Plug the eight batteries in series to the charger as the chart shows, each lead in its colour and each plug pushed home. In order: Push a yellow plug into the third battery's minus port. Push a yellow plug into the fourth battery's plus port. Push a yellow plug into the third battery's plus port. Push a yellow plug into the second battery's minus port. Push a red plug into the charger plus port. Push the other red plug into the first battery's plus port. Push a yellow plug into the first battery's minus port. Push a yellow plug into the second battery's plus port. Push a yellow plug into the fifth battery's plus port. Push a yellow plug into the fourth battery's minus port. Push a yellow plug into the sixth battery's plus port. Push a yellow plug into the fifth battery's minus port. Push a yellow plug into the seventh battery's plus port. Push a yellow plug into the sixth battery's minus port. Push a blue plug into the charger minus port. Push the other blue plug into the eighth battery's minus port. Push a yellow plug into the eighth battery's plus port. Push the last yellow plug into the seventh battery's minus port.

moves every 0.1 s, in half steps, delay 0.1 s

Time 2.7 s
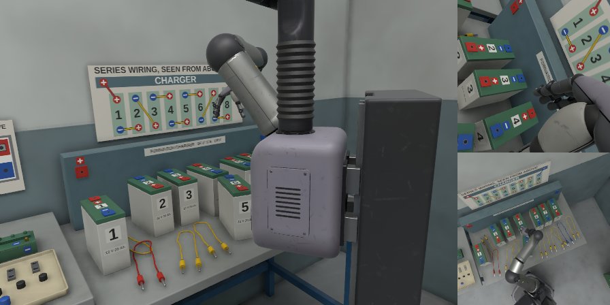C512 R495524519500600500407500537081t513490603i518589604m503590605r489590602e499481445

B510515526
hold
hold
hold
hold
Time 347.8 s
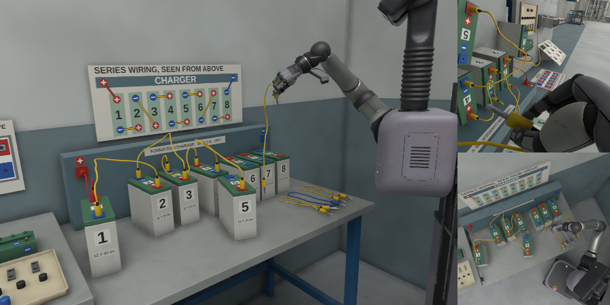C512 R542509544450571550430500429006t514525604i513549606m506538552r491536547e631521565

hold
hold
hold
hold
hold
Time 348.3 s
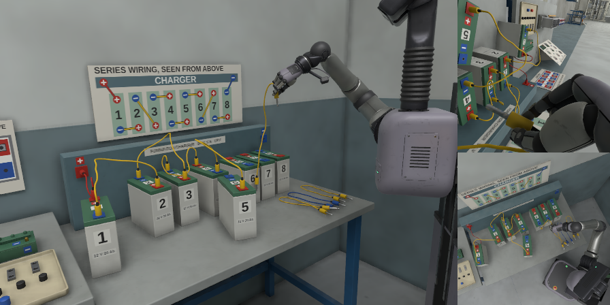C512 R542509544450571550430500429006t514525604i513549606m506538552r491536547e631521565

hold
hold
hold
hold
Rt499509498i502489496
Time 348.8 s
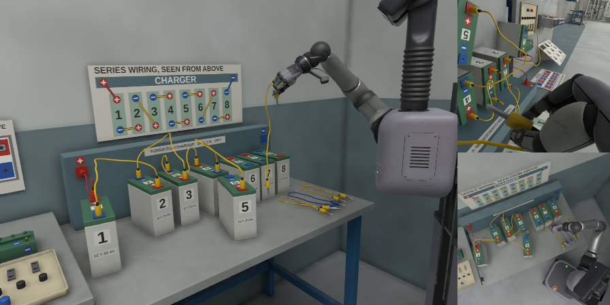C512 R542509544450571550430500429006t514525604i513549606m506538552r491536547e631521565

hold
hold
hold
hold
hold
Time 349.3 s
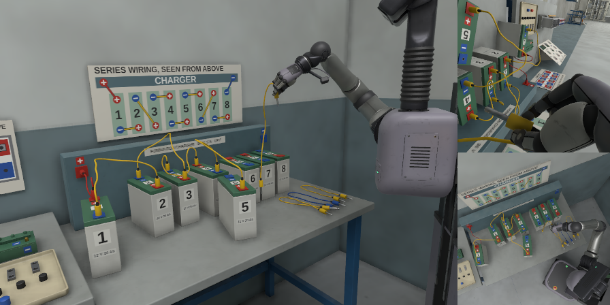C512 R542509544450571550430500429006t513525604i514548605m506538552r491536547e631521565

hold
hold
hold
hold
Rt502510497
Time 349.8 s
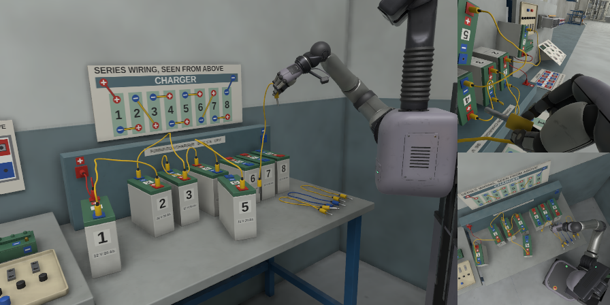C512 R542509544450571550430500429006t513525604i514548605m506538552r491536547e631521565

hold
hold
hold
hold
hold
